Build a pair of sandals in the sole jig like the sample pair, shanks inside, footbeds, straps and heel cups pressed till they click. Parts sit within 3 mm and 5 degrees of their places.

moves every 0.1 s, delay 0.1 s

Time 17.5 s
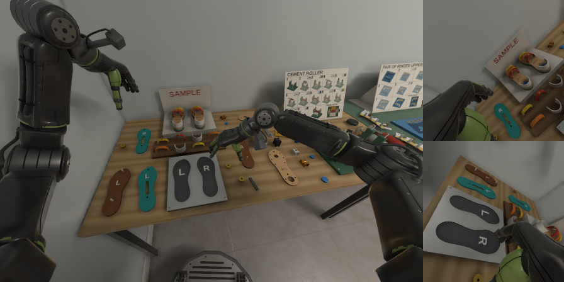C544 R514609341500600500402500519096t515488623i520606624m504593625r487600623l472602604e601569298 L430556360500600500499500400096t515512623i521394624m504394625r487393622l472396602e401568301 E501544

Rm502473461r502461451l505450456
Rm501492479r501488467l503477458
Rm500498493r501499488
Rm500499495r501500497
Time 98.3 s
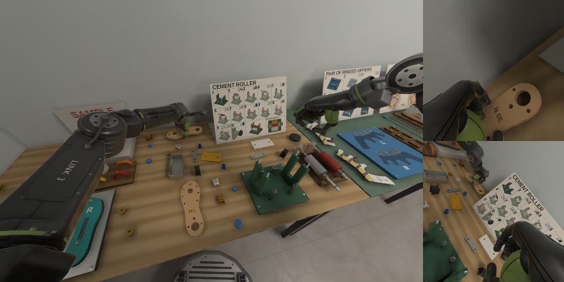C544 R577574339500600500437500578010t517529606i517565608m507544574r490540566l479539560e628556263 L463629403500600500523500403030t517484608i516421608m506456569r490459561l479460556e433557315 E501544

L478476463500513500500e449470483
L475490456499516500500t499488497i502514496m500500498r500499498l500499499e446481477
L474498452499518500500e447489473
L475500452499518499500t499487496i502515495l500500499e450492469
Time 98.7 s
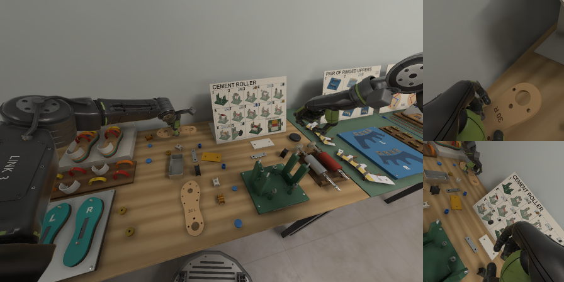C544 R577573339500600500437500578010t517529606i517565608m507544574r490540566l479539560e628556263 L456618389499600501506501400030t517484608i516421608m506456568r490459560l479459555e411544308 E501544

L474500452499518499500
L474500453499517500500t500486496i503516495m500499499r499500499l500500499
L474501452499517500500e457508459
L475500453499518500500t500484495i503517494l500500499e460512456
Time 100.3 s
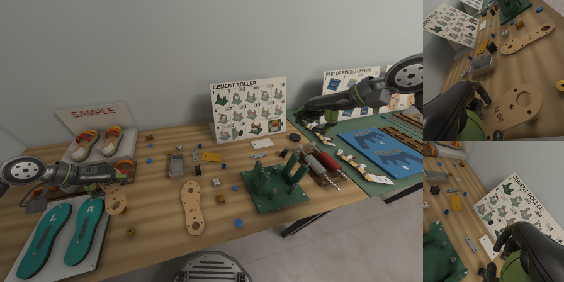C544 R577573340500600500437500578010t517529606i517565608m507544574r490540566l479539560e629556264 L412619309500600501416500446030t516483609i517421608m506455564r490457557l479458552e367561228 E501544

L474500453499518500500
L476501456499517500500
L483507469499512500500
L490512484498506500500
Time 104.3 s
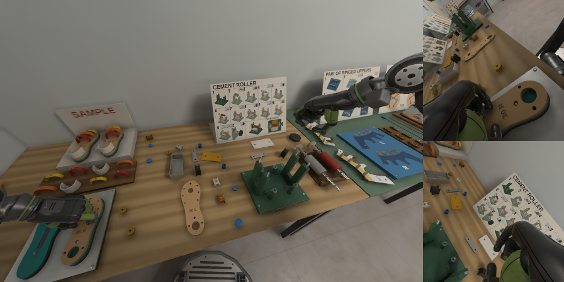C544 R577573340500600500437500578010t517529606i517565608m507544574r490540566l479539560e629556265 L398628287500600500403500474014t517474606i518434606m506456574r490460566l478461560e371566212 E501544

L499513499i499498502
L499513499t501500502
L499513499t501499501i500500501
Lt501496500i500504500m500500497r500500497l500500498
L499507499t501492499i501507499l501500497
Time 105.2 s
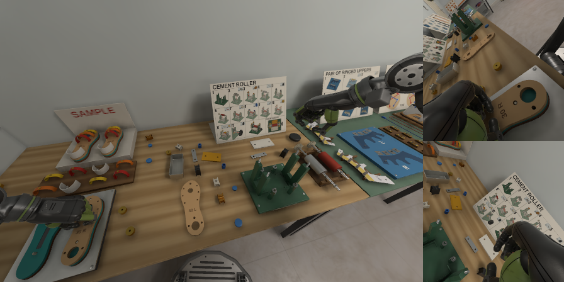C544 R577573340500600500437500578010t517529606i517565608m507544574r490540566l479539560e629556264 L397628286500600500403500474001t518464603i519441604m506457570r490460563l479460556e371567211 E501544

L501479500t499510503m500500502r500501503l500500503e500498498
L501487500
Lm500500503r500500502l500500502
hold
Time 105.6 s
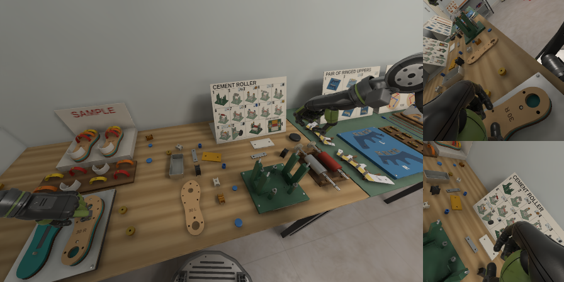C544 R577573340500600500437500578010t517529606i517565608m507544574r490540566l479539560e629556265 L397621287500600500403500474013t517473606i517433608m506457571r490461564l479460558e371567210 E501544

L501499500l500501501
L517500501500502500500
L539501502500505500500
L552501502500506500500
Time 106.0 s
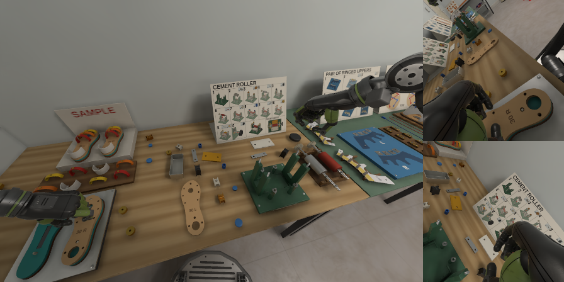C544 R577573340500600500437500578010t517529606i517565608m507544574r490540566l479539560e629556265 L400621287500600500403500475014t517474606i517432608m506457574r490460566l479461560e371567211 E501544

L554500502500506500500t500503500i500498500e493495522
L555500502500507500500t500505500i500495500e492495531
L554501502501507499500
L553501503501506499500
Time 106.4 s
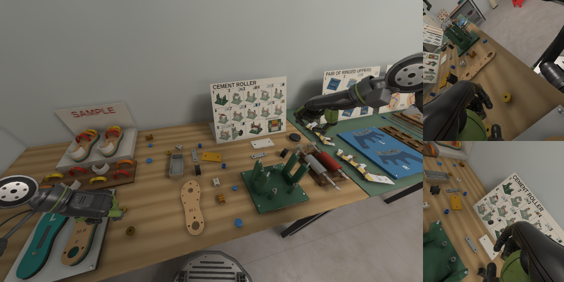C544 R577573340500600500437500578010t517529606i517565608m507544574r490540566l479539560e629556265 L423622288499600499401499485018t517476606i517430608m506457574r490460566l479461560e368564222 E501544

L554501503500506500500
L555501502500507499500
L554501502500507499500
L554501503501507499500
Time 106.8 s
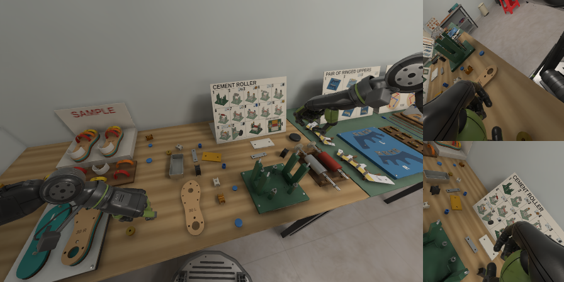C544 R577573340500600500437500578010t517529606i517565608m507544574r490540566l479539560e629556264 L447623289499600499400499495022t517479606i517427608m506457574r490460566l479461560e366556246 E501544

L555501503501506499500
L555500502501506499500
L554500502501507499500
L553501502500507499500
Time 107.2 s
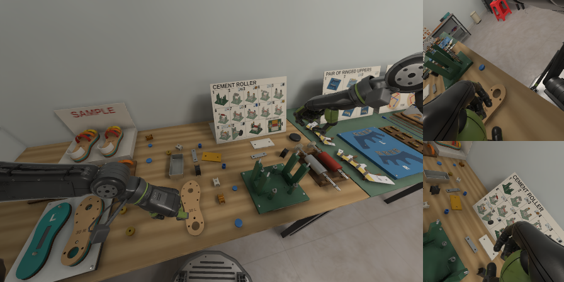C544 R577573340500600500437500578010t517529606i517565608m507544574r490540566l479539560e629556264 L471623290499600500400499506022t517479606i517427608m506457574r490460566l479461560e378550279 E501544

L554501502500506499500
L554501502501506499500
L554501503501506499500e557503538
L554501503501506499500e558500532
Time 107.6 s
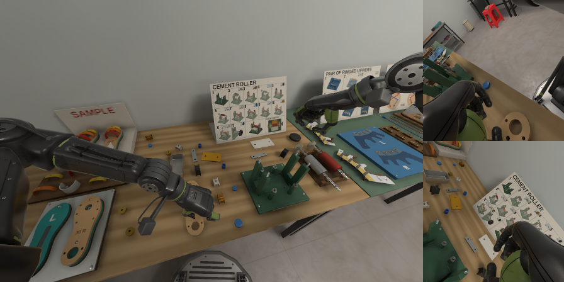C544 R577573340500600500437500578010t517529606i517565608m507544574r490540566l479539560e628556264 L494624291500600499401500516022t517479606i517427608m506457574r490460566l479461560e400551302 E501544

L553500503501507499500e557504524
Re500500501 L548503503501506499500e550506518
L540506502500505500500e543509512
L525504501
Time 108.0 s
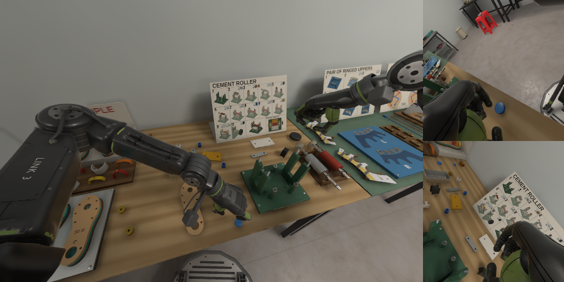C544 R577573340500600500437501578010t517529606i517565608m507544574r490540566l479539560e628556264 L517624292499600499403500526022t517479606i517427608m506457574r490460566l479461560e424552314 E501544

L509503500501501499500
hold
hold
hold
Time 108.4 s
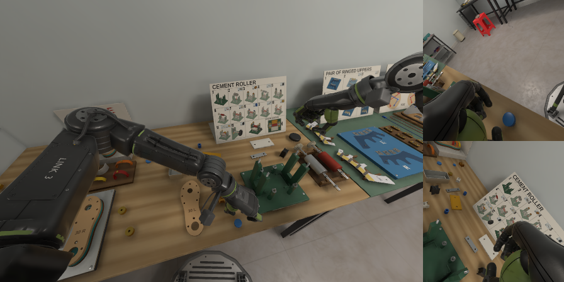C544 R577573340500600500437500578010t517529606i517565608m507544574r490540566l479539560e628556264 L524627293500600500404500528022t517479606i517427608m506457574r490460566l479461560e431555315 E501544

hold
L497512494
L495523490
L496522492
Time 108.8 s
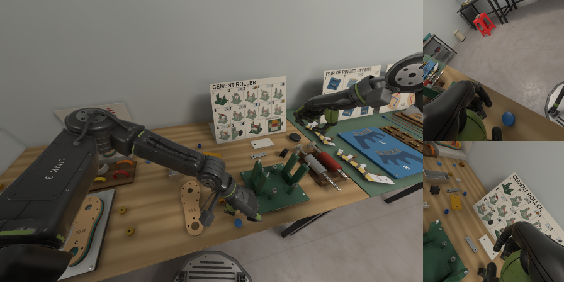C544 R577573340500600500437500578010t517529606i517565608m507544574r490540566l479539560e628556264 L523629292500600500404500528022t517479606i517427608m506457574r490460566l479461560e431556315 E501544

L498515497
L499508499
hold
hold
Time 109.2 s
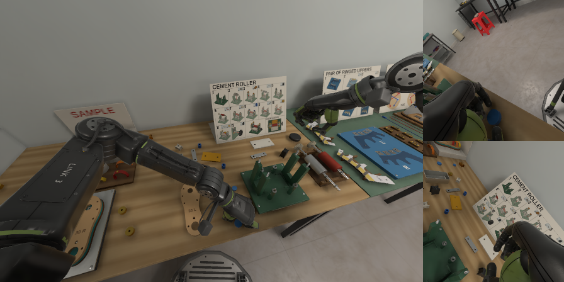C544 R577573340500600500437500578010t517529606i517565608m507544574r490540566l479539560e628556264 L523636290500600500404500528022t517479606i517427608m506457574r490460566l479461560e431561315 E501544

Lt500495500i500505500
hold
Li500505500
Li500505500
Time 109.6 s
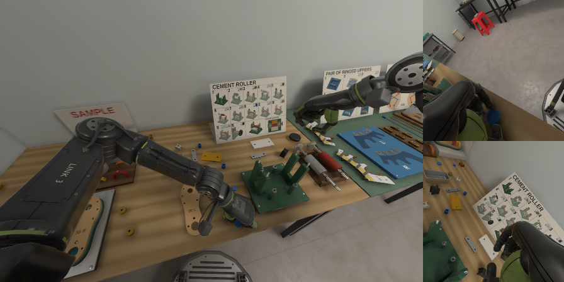C544 R577573340500600500437500578010t517529606i517565608m507544574r490540566l479539560e628556264 L523636290500600500404500528015t517475606i517431608m506457574r490460566l479461560e431561315 E501544

Li500505500
Lt501499500i501505500
Lt501497500i501505500
Lt500500499i500502499
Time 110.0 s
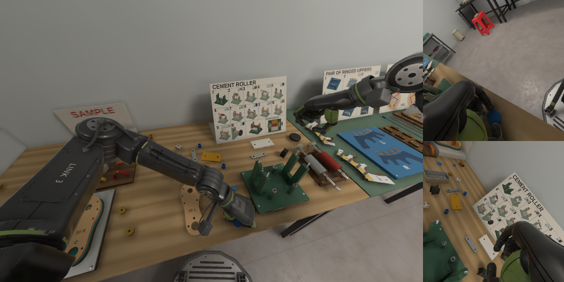C544 R577573340500600500437500578010t517529606i517565608m507544574r490540566l479539560e628556264 L523636290500600500404500528012t517474606i518436608m506457574r490460566l479461560e431561315 E501544

Lt500497499i501503498m500500498r500499498l500500498
Lt500496498i501504497m500500497r500500497l501500497
Lt500495499i501505498m500500497
Lm500500497r500500497l501499497
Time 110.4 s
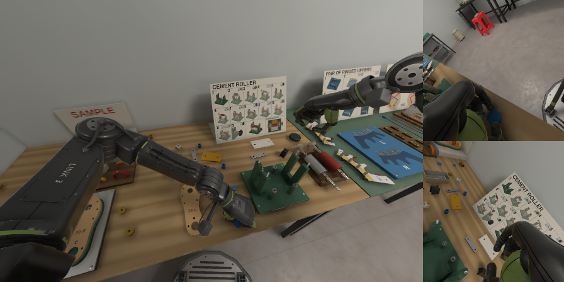C544 R577573340500600500437500578010t517529606i517565608m507544574r490540566l479539560e628556264 L523636290500600500404500528011t518472606i518436608m506457572r490460563l479461557e431561315 E501544

Lm500500497r500500497
L499498499m500500497l500500498
L499494499m500500497r500500497l500500498
L498483499
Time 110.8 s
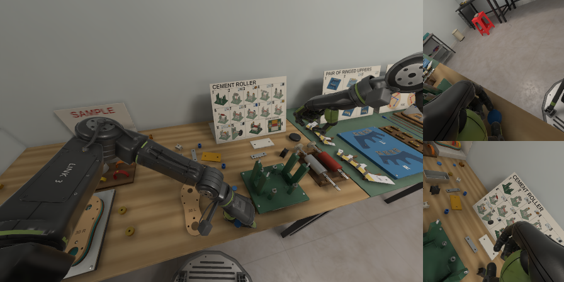C544 R577573340500600500437500578010t517529606i517565608m507544574r490540566l479539560e628556264 L522636290500600500404500528010t518472607i518436608m506457568r490460560l479460555e431561315 E501544

L493472498m500500497r500499497l500499498
Re500499500 L477471496e477476495
L460477493
L450485491m500499498r499499499l500499498
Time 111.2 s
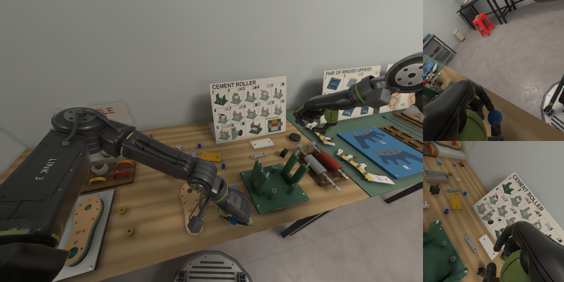C544 R576573340500600500437500578010t517529606i517565608m507544574r490540566l479539560e628556264 L515625289500600501404500528010t518472607i518436608m506457565r490459557l479459552e426554314 E501544

L447494489499500500500
L445498489
L446498490m500499499r500498499e447494465
L446497490500500501500e448494458
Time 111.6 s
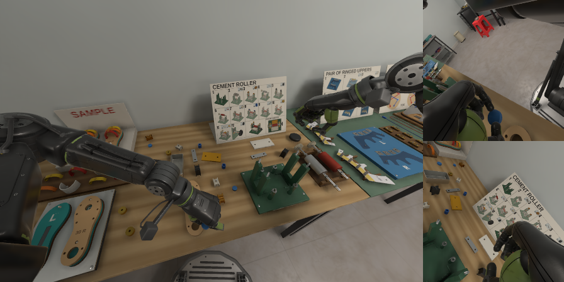C544 R577573340500600500437500578010t517529606i517565608m507544574r490540566l479539560e628556264 L493623285501600500404501528011t518472607i518437608m506456563r490459557l478458551e402551304 E501544

L446498490e449498450
L445498490
L444498491
L445499491499500501500
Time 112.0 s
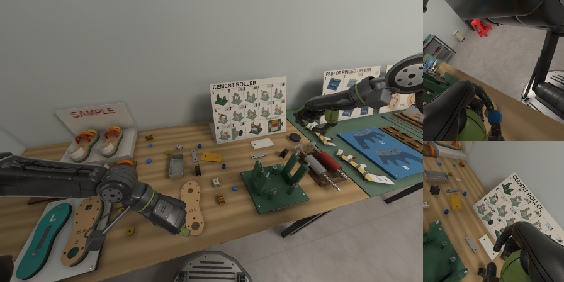C544 R577573340500600500437500578010t517529606i517565608m507544574r490540566l479539560e629556264 L469622281500600500404500528011t518472607i518436608m506455563r490457556l478458551e379550281 E501544

L446498490499500500500
L446498489500500501500
L446498490
L445498491499500501500
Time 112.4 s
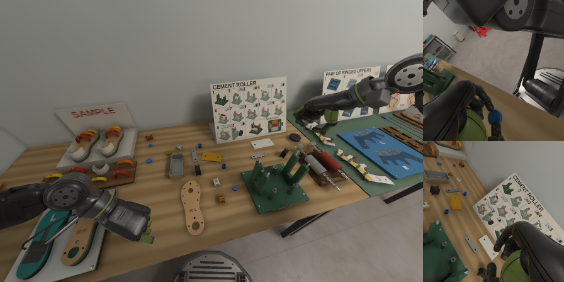C544 R577573340500600500437500578010t517529606i517565608m507544574r490540566l479539560e629556264 L446621277501600501404501527011t518472607i518436608m506455563r490457556l478458551e366556246 E501544

L444498491
L445498491
L445498491
L444499491e510507467
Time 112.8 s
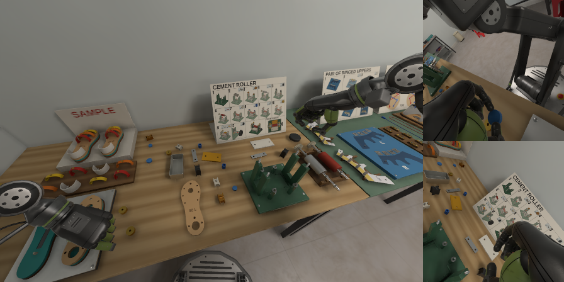C544 R577573340500600500437500578010t517529606i517565608m507544574r490540566l479539560e629556264 L422620273501600500404501527011t518472607i518436608m506455563r490457556l478458551e368561219 E501544

L448500491
L462505494
L479511497
L491509499
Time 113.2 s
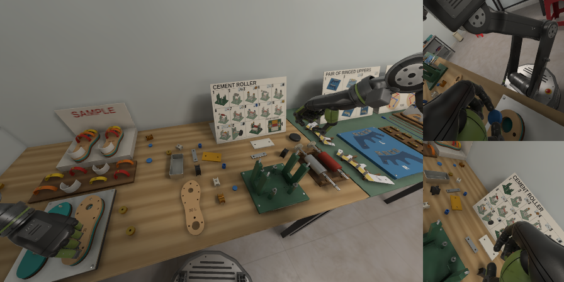C544 R577573340500600500437500578010t517529606i517565608m507544574r490540566l479539560e629556265 L404622270501600500404501527011t518472607i518436608m506455563r490457556l478458551e372563208 E501544

hold
hold
L500499500
L500500500500499501500
L500504500502499505500
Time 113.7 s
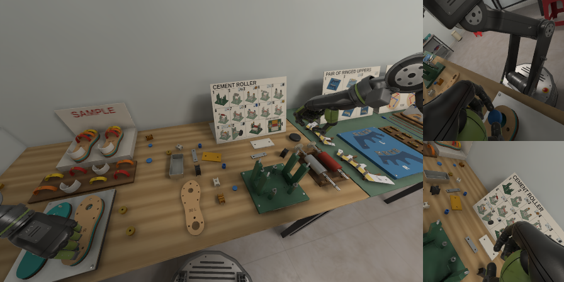C544 R577573340500600500437500578010t517529606i517565608m507544574r490540566l479539560e629556265 L402623269500600500404500527011t518472607i518436608m506455563r490457556l478458551e372563208 E501544

L501507500503500509500
L501506500502500507500
L501504500
L501503500
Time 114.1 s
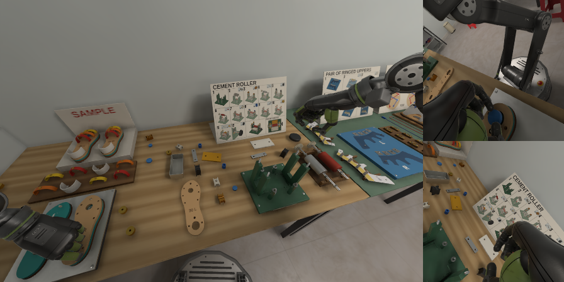C544 R577573340500600500437500578010t517529606i517565608m507544574r490540566l479539560e629556265 L402626270491600503404491526011t518472607i518436608m506455563r490457556l478458551e372562208 E501544

L501502500
L500501500
L499500499
L498500500
